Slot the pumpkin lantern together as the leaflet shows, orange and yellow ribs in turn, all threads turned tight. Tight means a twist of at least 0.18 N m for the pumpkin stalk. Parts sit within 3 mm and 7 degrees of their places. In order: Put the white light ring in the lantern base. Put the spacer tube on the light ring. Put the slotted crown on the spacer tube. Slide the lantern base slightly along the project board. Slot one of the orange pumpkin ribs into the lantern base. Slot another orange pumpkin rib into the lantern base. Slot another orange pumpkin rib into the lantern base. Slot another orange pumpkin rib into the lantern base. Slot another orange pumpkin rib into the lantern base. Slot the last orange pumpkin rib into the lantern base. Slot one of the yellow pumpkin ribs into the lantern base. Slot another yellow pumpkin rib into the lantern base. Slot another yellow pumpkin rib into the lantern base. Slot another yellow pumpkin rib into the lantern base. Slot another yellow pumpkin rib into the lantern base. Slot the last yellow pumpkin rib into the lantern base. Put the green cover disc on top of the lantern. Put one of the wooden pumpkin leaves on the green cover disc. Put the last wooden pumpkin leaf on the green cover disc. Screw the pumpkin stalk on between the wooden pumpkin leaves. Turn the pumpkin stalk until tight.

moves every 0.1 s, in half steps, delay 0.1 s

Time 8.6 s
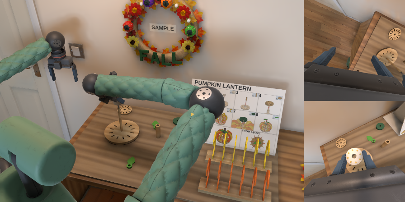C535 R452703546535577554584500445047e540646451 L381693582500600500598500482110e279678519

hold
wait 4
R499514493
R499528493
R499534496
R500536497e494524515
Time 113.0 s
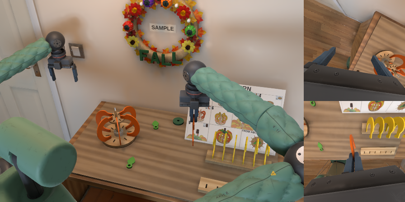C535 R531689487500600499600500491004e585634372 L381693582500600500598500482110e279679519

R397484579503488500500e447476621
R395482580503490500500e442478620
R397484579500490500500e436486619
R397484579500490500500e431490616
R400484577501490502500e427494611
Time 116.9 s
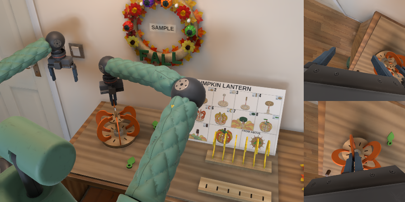C535 R444716555500600500598500520004e525641458 L381693582500600500598500482110e279678519

hold
hold
R500508497
R500520497
R500516497
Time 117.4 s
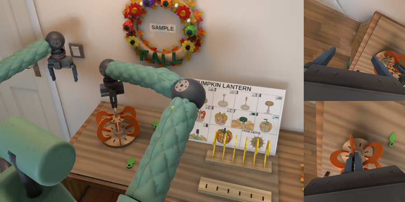C535 R444719555500600500598500519004e525642458 L381693582500600500598500482110e279678519

hold
hold
hold
R500500497
R500504497500500500513
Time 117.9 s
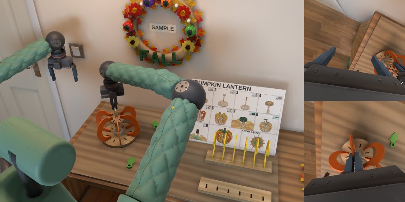C535 R444721555500600500598500519004e525643458 L381693582500600500598500482110e279678519

hold
hold
hold
R502492496
R502468496e488496504
R509444493500502500500e492484496
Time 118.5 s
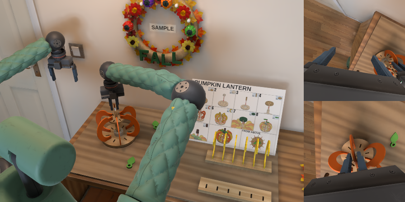C535 R444722555500600500598500519017e525644459 L381693582500600500598500482110e279678519

R537432476500506500500e518478478
R570436460500512500509e547478460
R597446446501514502500e568480447
R614458438500514500500e579482435
R619472434498514501500e579492432
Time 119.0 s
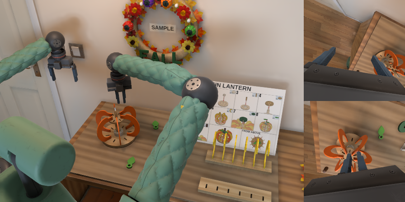C535 R458707547500600501599500512025e536635447 L381693582500600500598500482110e279678520

R619482434498514501500e578498431
R620496433499516498500e577504426
R620506433499516498500e573510427
R619512434500516500500e570516427
R623510433500516500500e569518423
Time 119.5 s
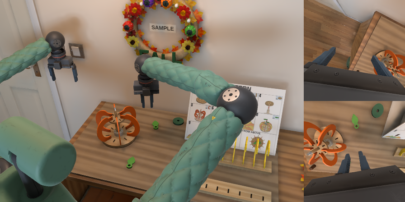C535 R490704530500600500600500498026e559632424 L381693582500600500598500482110e279679519

R620508433499516498500e562520423
R622506432499516498500e559522420
R622504432500516500500e554522419
R619502434500516500500e548520419
R620506433500516500500e544524420
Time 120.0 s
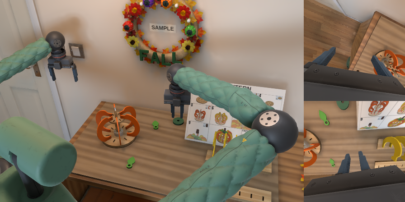C535 R523707513500600501599500483026e577636398 L381693582500600500598500482110e279679519

R613506436499516498500e537526427
R603506444499514498500e530524438
R585504453500510500500e523522451
R567502462500506500500e517518464
R549502472e511516479
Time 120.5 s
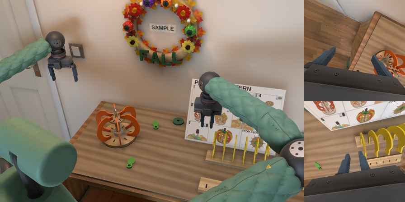C535 R552709497500600500595500470026e588641375 L381693582500600500598500482110e279679519

R528498483499502498500
hold
R500498497500500500500
hold
R500498497
